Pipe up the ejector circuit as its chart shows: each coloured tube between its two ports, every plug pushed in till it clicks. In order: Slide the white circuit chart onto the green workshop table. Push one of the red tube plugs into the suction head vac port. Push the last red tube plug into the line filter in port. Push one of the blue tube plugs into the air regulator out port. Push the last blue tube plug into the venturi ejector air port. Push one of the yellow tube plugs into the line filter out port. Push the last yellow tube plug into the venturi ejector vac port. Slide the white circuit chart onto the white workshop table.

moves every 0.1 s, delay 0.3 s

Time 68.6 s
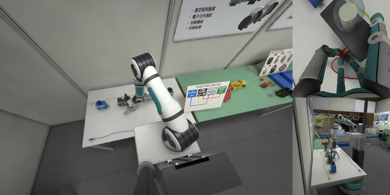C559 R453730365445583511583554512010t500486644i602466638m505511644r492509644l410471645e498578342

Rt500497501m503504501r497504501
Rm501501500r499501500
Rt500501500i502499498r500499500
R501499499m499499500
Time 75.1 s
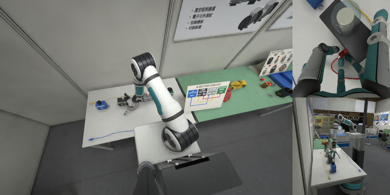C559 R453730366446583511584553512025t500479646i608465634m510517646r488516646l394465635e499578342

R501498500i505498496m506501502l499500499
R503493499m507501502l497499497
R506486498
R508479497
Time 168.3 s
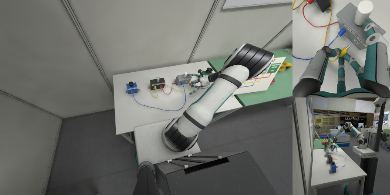C559 R604673389442578524582556515010t500487646i588471645m508510646r494510645l412472645e587556320

R500507512499502500500
R499513511
R498513506497500499500
R497509502493500498500
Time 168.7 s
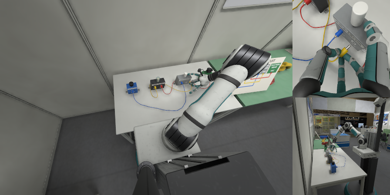C559 R604674392442578525582556514010t500487646i588471645m508510646r494510645l412472645e587557321

R496505500490501497500t500523484i499502501m488482486r510483487l499499500
R495503501487500497500t500526481i498505502m486480483r511481484
R495502502488499497500t500528478i498507503m485478481r513479482
R495504502491500498500t500530477i497508503m484477480r513478481
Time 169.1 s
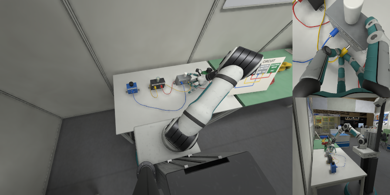C559 R604678395444580520583556510010t500487646i593465642m508510646r494510645l412472645e588561325

Rm484477479
R497506500497499499500i496509504
R497507500500499499500
R497507499502500500500
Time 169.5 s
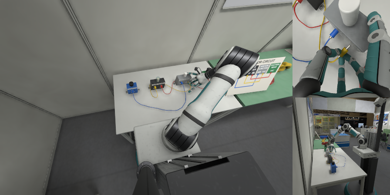C559 R604678396445582513583555505009t500487646i597461639m508510646r494510644l411471645e587562327

R497506499501500500500
R497504499500500500500
hold
hold
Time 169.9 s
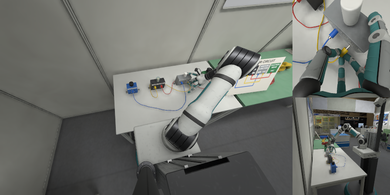C559 R603679396444581519583555509009t500487646i598462639m508510646r494510644l411471645e587562326

hold
R498503500
R498504500
R497505500
R497506500
Rt501529477i496507504r512477481
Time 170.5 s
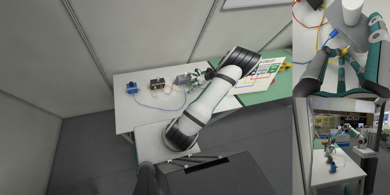C559 R603679396444580520583556510009t500487646i598463639m508510646r494510644l411471645e588562326

hold
hold
hold
R496503502
